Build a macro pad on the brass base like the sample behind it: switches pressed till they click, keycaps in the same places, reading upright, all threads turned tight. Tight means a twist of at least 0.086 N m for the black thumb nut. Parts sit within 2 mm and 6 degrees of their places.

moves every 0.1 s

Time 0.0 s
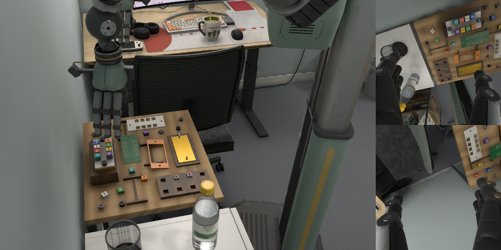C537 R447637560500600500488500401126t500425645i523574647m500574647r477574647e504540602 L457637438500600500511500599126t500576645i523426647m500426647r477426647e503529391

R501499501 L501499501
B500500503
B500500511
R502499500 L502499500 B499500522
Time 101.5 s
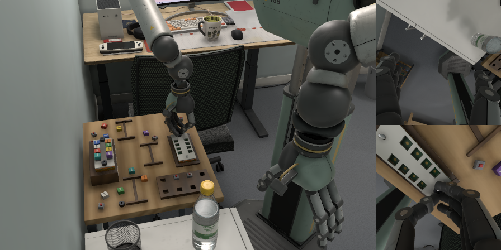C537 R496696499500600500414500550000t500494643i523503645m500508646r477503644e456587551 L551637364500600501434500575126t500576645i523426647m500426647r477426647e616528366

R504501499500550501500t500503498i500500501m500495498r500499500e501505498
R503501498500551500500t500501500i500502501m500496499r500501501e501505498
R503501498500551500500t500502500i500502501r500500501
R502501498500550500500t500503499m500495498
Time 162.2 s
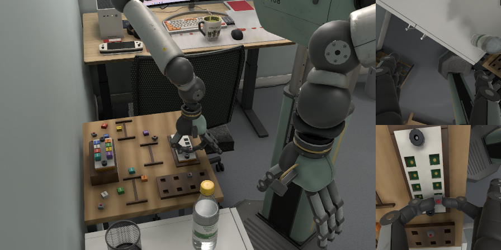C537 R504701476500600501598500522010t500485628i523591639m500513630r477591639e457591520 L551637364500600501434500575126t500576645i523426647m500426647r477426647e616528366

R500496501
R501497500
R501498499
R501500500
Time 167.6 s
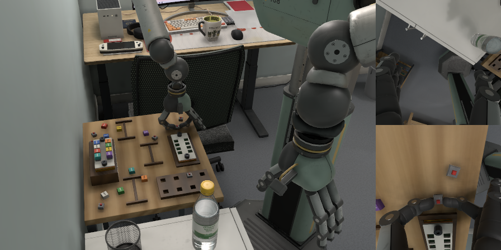C537 R493704511500600500597500525013t500484628i523591639m500515630r477591639e459585561 L551637364500600501434500575126t500576645i523426647m500426647r477426647e616528366

Rt500494500i500501499m500505500r500501499
Rt500493500i500506496m500506500r500506495
Ri500508493m500506500r500507494
Rr500509493
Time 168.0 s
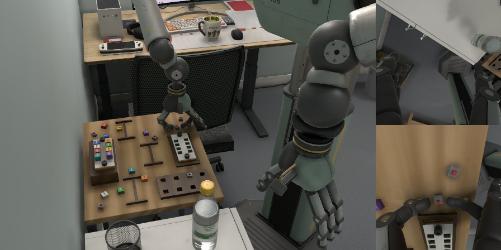C537 R493704511500600500597500525025t500478628i523594637m500521630r477596635e459585561 L551637364500600501434500575126t500576645i523426647m500426647r477426647e616528366

Ri500506495m500502501r500507494
Rt500499501i500504497r500505496
Rt500499501
Ri500504497
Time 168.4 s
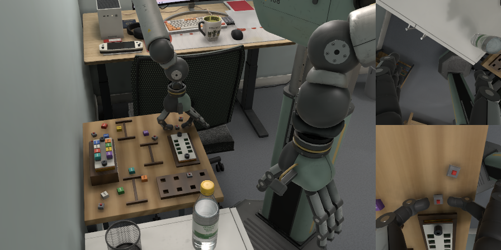C537 R493704511500600500597500525028t500477629i523597634m500522631r477602629e459585561 L551637364500600501434500575126t500576645i523426647m500426647r477426647e616528366

Ri500504496
Ri500504496
hold
R501495501i500507494
R501486501
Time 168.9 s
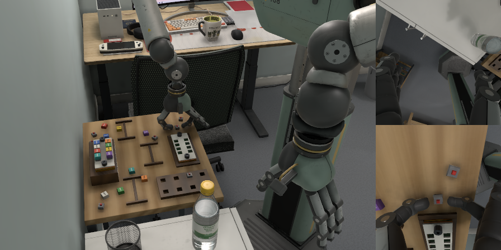C537 R493703511500600500597500525028t500476629i523598633m500522631r477602630e459585562 L551637364500600501434500575126t500576645i523426647m500426647r477426647e616528366

R502481492i500504496
R505484478
R508489463e489504455
R509493453i500501499e490506442
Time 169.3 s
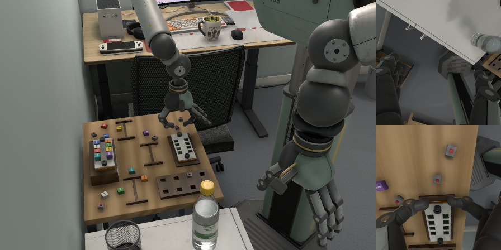C537 R495697502500600499597500525028t500476629i523602630m500522631r477602630e456584553 L551637365500600500434500575126t500576645i523426647m500426647r477426647e616528366

R509495448e494507439
R511496448e498506440
R511495448e503506442
R510495448e506505446
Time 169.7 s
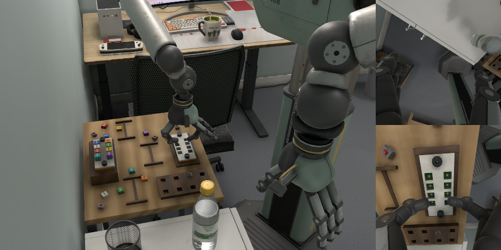C537 R499695480500600500597500525028t500476629i523603629m500522631r477602630e455587528 L551637364500600501434500575126t500576645i523426647m500426647r477426647e616528366

R511496449e509504449
R510496449
R509496453
R508497462
